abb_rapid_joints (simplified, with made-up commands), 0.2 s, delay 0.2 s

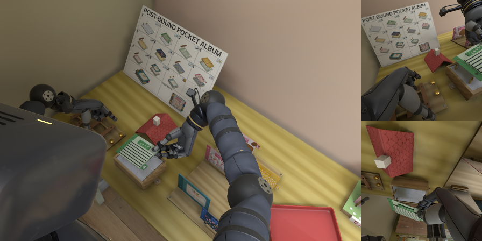R joints 58 0 -65 45 95 -101 88, 450 86 119, -77 63 -11, -7 -25 -97, 0, tips 15 42 124, 23 54 126, 6 54 125, -10 42 56, -22 42 51. L joints 1 30 10 97 63 -73 -14, 473 316 60, -11 -40 -91, -96 26 0, 66, tips 15 9 124, 15 -99 126, 6 -44 74, -10 -40 66, -21 -39 59. Torso joints 766. Base. Camera 61 -177 896, 54 26 -80, 45 -89 2
T_ROB_R: MoveAbsJ [57.6,0.0,-64.6,45.1,94.9,-100.9,88.3], v10, fine, tool0;
T_ROB_R: g_MoveTo 0.0;
T_ROB_R: Set_thumb [14.5,42.4,124.2];
T_ROB_R: Set_index [23.3,53.6,125.6];
T_ROB_R: Set_middle [6.4,54.0,124.9];
T_ROB_R: Set_ring [-10.0,42.1,56.1];
T_ROB_R: Set_little [-21.8,41.6,50.8];
T_ROB_L: MoveAbsJ [0.6,30.4,10.3,97.1,63.3,-73.4,-13.8], v10, fine, tool0;
T_ROB_L: g_MoveTo 65.7;
T_ROB_L: Set_thumb [15.2,9.2,123.8];
T_ROB_L: Set_index [15.0,-99.3,125.7];
T_ROB_L: Set_middle [5.9,-43.7,74.2];
T_ROB_L: Set_ring [-9.9,-40.4,65.9];
T_ROB_L: Set_little [-20.9,-39.0,59.4];
Set_torso [766.0];
Set_base [0.0,0.0,0.0];

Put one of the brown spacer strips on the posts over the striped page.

T_ROB_R: MoveAbsJ [57.1,-0.3,-64.6,43.7,94.8,-100.7,87.8], v30, fine, tool0;
T_ROB_R: Set_thumb [15.8,55.5,119.3];
T_ROB_R: Set_index [21.9,47.7,122.6];
T_ROB_R: Set_middle [5.5,47.5,121.9];
T_ROB_R: Set_ring [-10.1,42.3,56.0];
T_ROB_R: Set_little [-21.4,41.7,50.7];
T_ROB_L: MoveAbsJ [0.6,30.0,9.9,95.8,62.9,-72.3,-14.9], v50, fine, tool0;
T_ROB_L: g_MoveTo 70.1;
T_ROB_L: Set_thumb [15.2,12.2,122.8];
T_ROB_L: Set_index [15.0,-105.3,123.7];
T_ROB_L: Set_middle [5.9,-43.8,73.7];
T_ROB_L: Set_ring [-10.0,-40.7,66.0];
T_ROB_L: Set_little [-20.6,-39.0,59.5];
Set_base [0.1,0.0,0.0];
